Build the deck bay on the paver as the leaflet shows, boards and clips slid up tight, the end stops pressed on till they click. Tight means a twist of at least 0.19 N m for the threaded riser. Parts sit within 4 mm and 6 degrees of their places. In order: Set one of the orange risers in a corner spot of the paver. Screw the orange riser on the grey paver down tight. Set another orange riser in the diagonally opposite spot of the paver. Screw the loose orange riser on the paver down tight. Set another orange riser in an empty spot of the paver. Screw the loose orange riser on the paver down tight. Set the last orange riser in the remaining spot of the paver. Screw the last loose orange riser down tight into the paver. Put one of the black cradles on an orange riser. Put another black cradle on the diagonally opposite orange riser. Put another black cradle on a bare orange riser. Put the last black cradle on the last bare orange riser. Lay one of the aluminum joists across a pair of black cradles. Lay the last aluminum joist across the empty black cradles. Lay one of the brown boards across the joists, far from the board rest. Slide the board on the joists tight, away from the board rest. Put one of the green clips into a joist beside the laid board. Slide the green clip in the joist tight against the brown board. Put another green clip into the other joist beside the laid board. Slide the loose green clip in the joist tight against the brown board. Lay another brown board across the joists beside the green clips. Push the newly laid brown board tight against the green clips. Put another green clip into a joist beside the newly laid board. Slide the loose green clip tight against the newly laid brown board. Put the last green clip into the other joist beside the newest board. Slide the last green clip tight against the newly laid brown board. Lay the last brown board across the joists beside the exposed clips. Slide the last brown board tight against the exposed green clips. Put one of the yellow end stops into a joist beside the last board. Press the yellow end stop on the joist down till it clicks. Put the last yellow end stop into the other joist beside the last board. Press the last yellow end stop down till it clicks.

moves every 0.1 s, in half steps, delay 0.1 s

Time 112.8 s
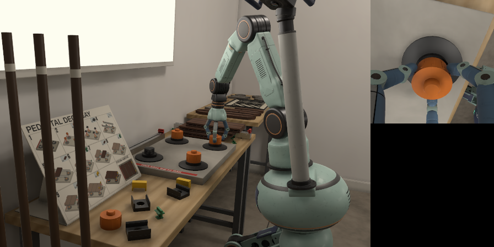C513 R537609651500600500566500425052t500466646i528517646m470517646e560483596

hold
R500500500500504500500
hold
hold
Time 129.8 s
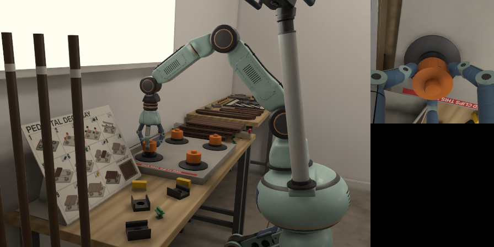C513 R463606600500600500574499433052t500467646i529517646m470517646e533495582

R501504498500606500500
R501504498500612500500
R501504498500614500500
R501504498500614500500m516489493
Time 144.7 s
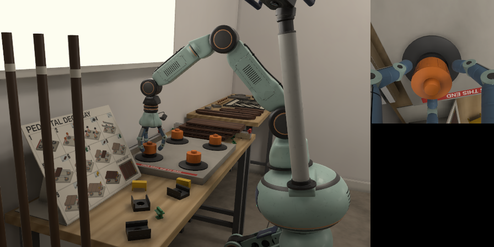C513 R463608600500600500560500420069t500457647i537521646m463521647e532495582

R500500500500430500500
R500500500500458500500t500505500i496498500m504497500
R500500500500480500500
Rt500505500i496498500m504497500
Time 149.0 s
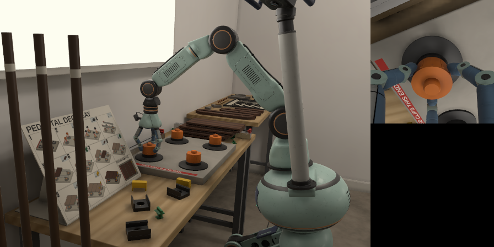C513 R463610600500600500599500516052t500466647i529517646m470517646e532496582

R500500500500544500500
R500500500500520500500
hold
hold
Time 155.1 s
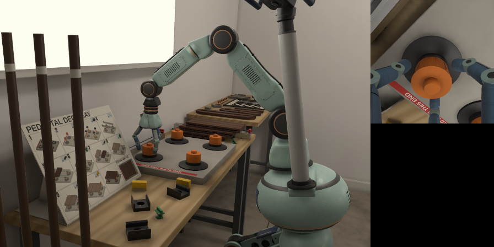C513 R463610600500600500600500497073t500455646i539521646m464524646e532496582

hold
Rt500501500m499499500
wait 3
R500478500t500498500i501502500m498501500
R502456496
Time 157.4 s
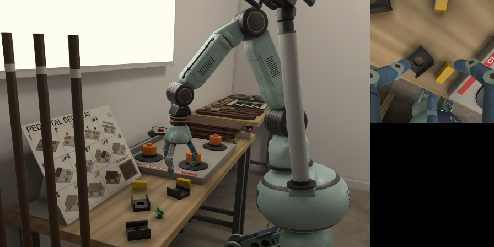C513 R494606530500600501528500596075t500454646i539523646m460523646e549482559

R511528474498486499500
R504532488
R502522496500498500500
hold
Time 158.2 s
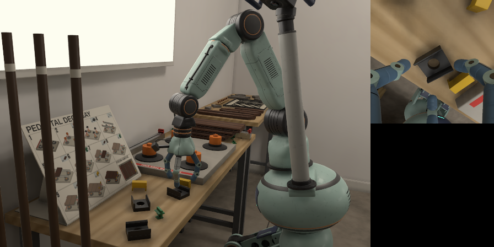C513 R496615525500600500518500598075t500454646i539523646m460523646e543486556

R499538502
R499536502
R500532500
R500520500
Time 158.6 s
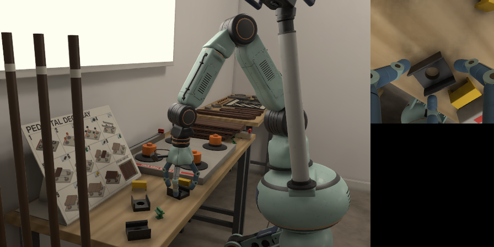C513 R496623526500600500517500599075t500454646i539523646m460523646e538490554

hold
hold
hold
Rt500505500i496497500m504498500
hold
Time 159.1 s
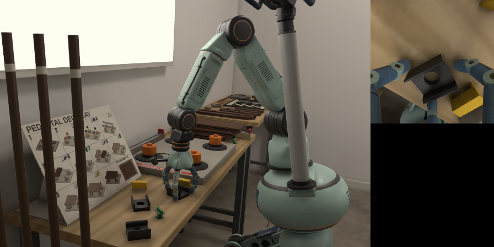C513 R496624526500600500517500599075t500454646i539523646m460523646e538490553

Rt500505500m504498500
Rt500505500i496498500m504498500
Rt500505500i496498500m504497500
Rt500505500m504497500
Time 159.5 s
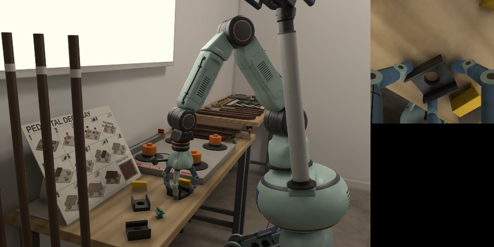C513 R496624526500600500517500599064t500461646i535520646m465520646e538490553

Rt500505500i496498500m504497500
Rt500499500i496498500m499500500
Rt500501500i499500500m501499500
Rt500506499i494496499m508495498
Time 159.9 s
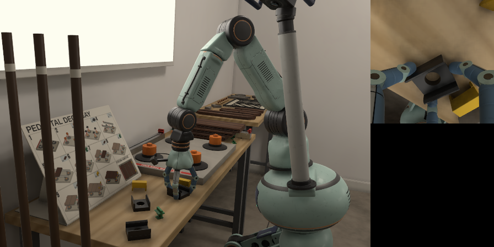C513 R496624526500600500517500599059t500463647i531519646m466519647e538490553

Rt500512497i488493496m515492496
Rt500514496i484490494m518490494
hold
hold
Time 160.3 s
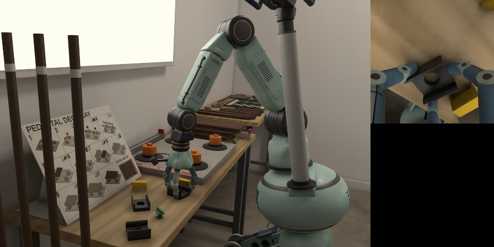C513 R496624526500600500517500599055t500465646i530517646m469519646e538490553

R500472500i485492495
R501442503m515489495
R506416514500504500500
R512404529500508500500
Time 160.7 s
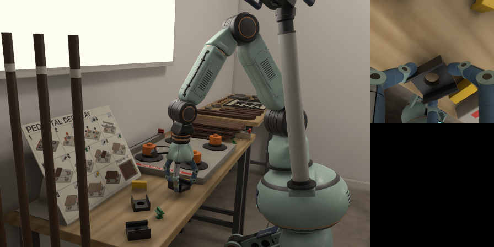C513 R496613527500600500518500598054t500465646i529517645m469519646e545485557

R519406553500516500500
R527422578501522498500
R530450597501526498500
R533472608500530500500
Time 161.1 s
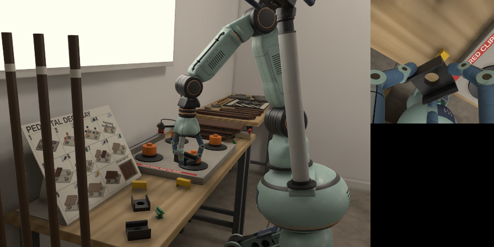C513 R502596543500600500533500594054t500465646i529517645m468518646e563477567

R537484614501534498500
R540492614501534498500
R539494615503534499500
R538494617503532499500
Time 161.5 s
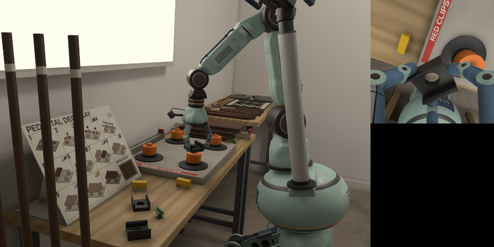C513 R510594568500600499556501583054t500465646i529517645m468518646e576474571

R537494614503532499500
R537496614503534499500
R538494617503534499500
R538494617503532499500
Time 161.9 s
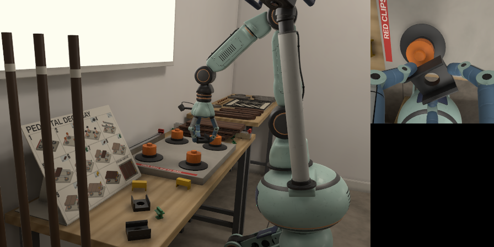C513 R518592593499600499575501566054t500465646i529517645m468518646e580473568

R539494618503534499500
R538496617504534497500
R538496617504532497500
R539494620503532499500
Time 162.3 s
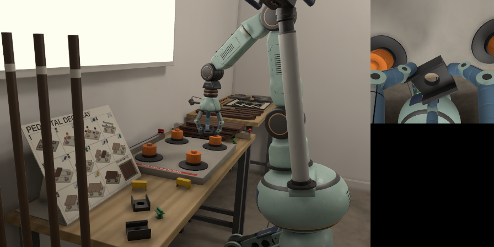C513 R526591618500600499589500546054t500465646i529517645m468518646e575474570

R536496616503532499500
R536498612503532499500
R532502594503528499500
R524506574503520499500
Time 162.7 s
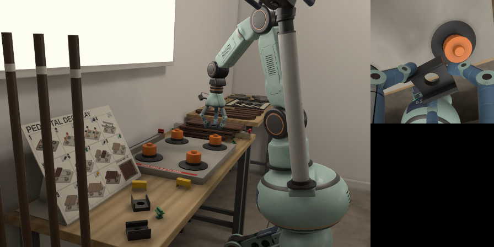C513 R534590641499600500597501524054t500465646i529517645m468518646e569476579

R519510558503516499500t500513496i487492496m515489495
R515516544503512499500
R508524527503508499500
R504528514
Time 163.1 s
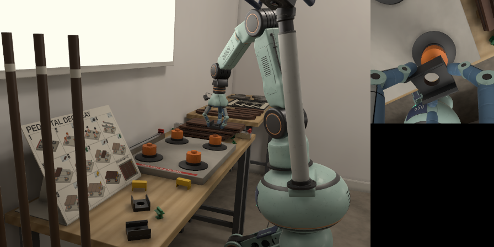C513 R537593651500600501599500515054t500465646i529517646m468518646e566479586

R501518503
R500506500
hold
hold
R499514502496500495500
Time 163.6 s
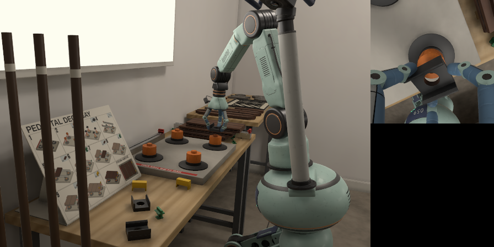C513 R537596651500600501599500515054t500465646i529517646m468518646e565479588

R497526501491500491500
R496528503493500492500
R499522502497500494500
R500520500
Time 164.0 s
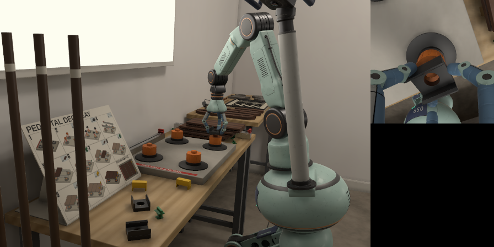C513 R537601652505600497599495514054t500465646i529517646m468518646e561482593

R500518500
R500512500
hold
hold
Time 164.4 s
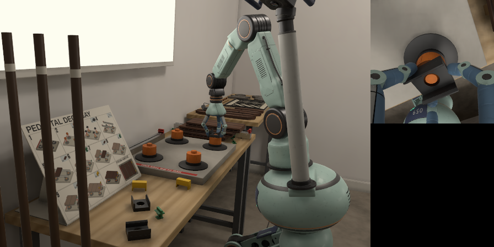C513 R537603652506600497599495515054t500466646i529517645m468519646e561483595

R500504500t500506499i493496499m508494498
Rt500499500i500499500m501500500
Rt500498500i502501500m498501500
Rt500496500i504502500m497502500
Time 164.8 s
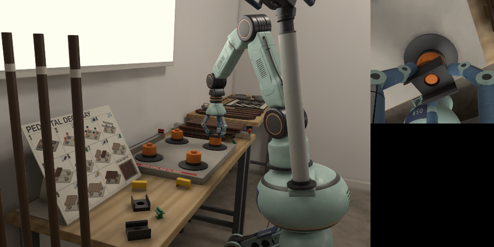C513 R537604652506600497599495515056t500464646i530518646m467520647e560483595

Rt500490500i509505500m493504499
Rt500490500i509505500m492504499
Ri507503501m496502500
Rt500498500
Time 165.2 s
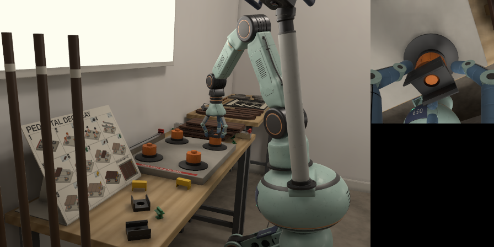C513 R537604652506600497599495515074t500455646i538522646m460523646e560483595

hold
hold
R500478500
R498456499
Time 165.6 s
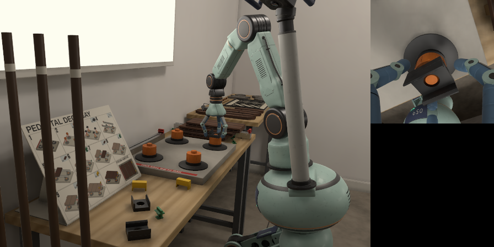C513 R537602652506600497599495515076t500454646i540523647m460523647e561482594

R490452493500498500500
R481458485500494500500
R472470472499490502500
R462484457497486501500
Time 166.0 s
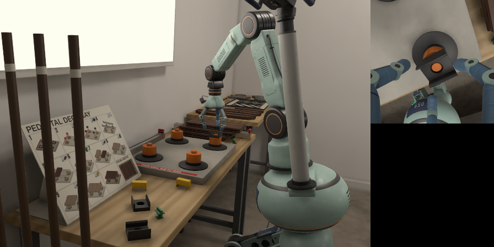C513 R533593648506600497598495519076t500454646i540523647m460523647e563480588

R447492438497478501500
R433498422499472502500
R426504413499470502500
R424508408498470504500
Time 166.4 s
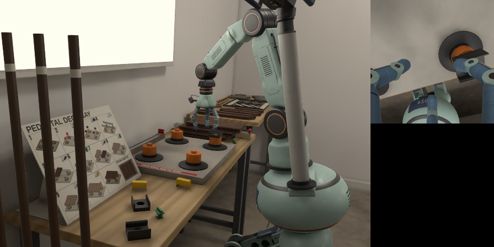C513 R519592632506600497592495538076t500454646i540523647m460523647e563478582

R425510406498470504500
R427510403498468504500
R428510401496466503500
R429510399496466503500
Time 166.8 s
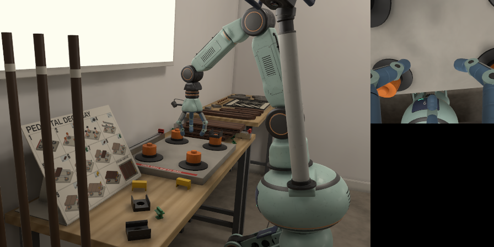C513 R503595611505600498580497559076t500454646i540523647m460523647e560479578

R433510399498468504500
R436512394498466504500
R442512392498466504500
R442512390498464504500
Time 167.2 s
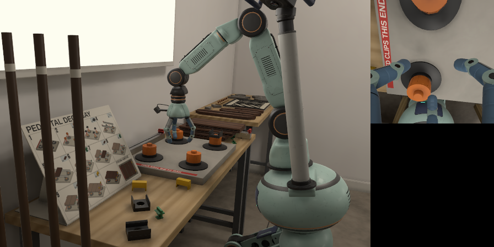C513 R489597588504600499563498578076t500454646i540523647m460523647e554480575

R447512391496464503500
R451512388496464503500
R456510386498464504500
R458512383498464504500
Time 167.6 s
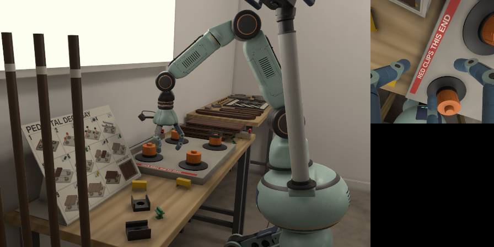C513 R479599563503600499539499592076t500454646i540523647m460523647e547484569

R462512383498464504500
R465512382498462504500
R471512383499462502500
R475512380499462502500
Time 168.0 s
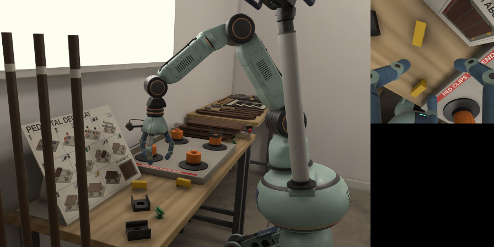C513 R472602538502600500512500599076t500454646i540523647m460523647e538489560

R480512379499462502500
R486512382497464501500
R487514400497470501500
R489516417499474502500
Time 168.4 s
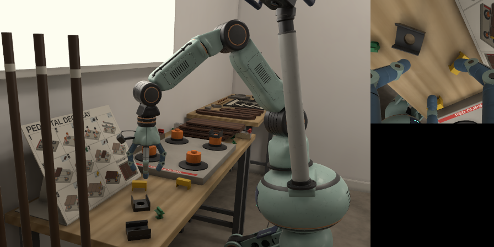C513 R468604513501600500486500599076t500454646i540523647m460523647e532495549

R492518437499480502500
R495522454499486502500
R496528473499492502500
R499532488
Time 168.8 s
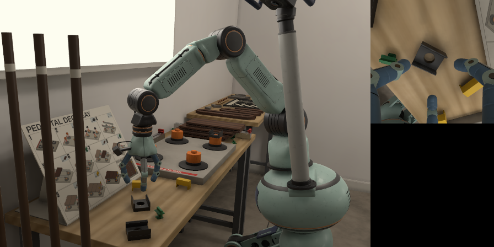C513 R467609502500600501474499597076t500454646i540523647m460523647e528500542

R499520497
hold
hold
hold
R501516498500498500500
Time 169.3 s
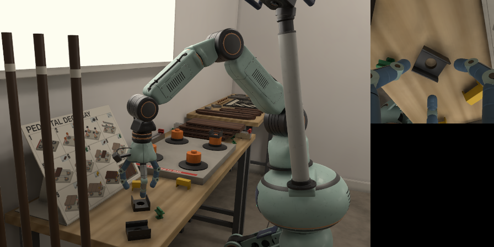C513 R467612502500600500474500597076t500454646i540523647m460523647e528501542

R501532494500496500500
R500540496500496500500
R501540498
R500538500
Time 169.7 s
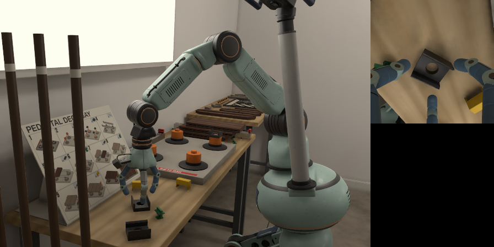C513 R467619501500600500472500596076t500454646i540523647m460523647e525505540

R500532500
R500518500
hold
hold
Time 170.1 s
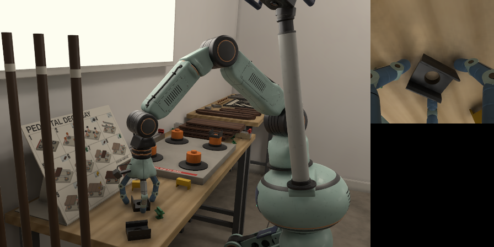C513 R467624501500600500472500596076t500454646i540523647m460523647e523507539

R500500500t500505500i495498500m504497500
hold
Rm504497500
Rt500504500i496497500m505498500
Rt500504500i496497500m505498500
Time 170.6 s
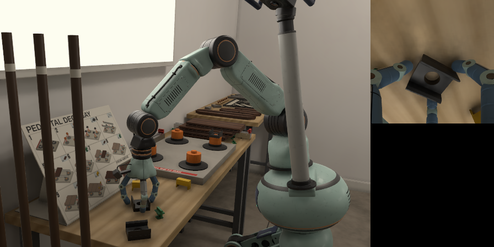C513 R467624501500600500472500596067t500459646i536521647m464520647e523507539

Rt500504500i496497500m505498500
Rt500504500i495497500m504497500
Rt500504500i499500500m500499500
Rt500502500i496498499m504498499
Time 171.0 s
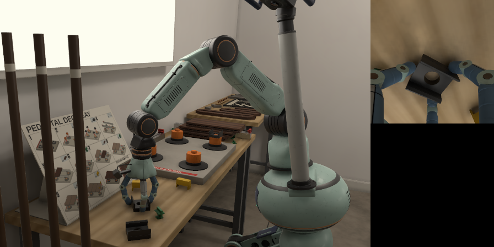C513 R467624501500600500472500596059t500463646i533518647m467519647e523507539

Rt500507499i489494497m511494497
Rt500511497i483490494m518491494
Rt500512496i482490494m518491494
hold
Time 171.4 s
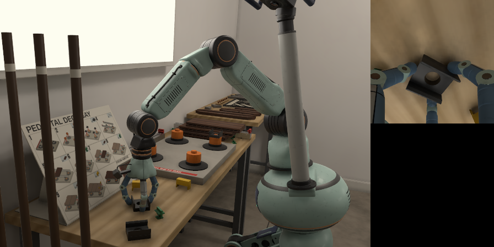C513 R467624501500600500472500596054t500465646i531517646m469517646e523507539

Ri482492494
hold
hold
R499480502
R500462504
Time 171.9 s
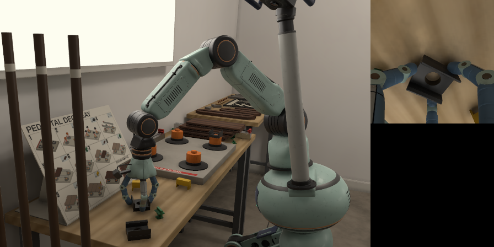C513 R467624501500600500472500596054t500466646i531517646m469517646e524506539

R501458519500504500500
R501464537500508500500
R497468553500510500500
R497470566500512500500
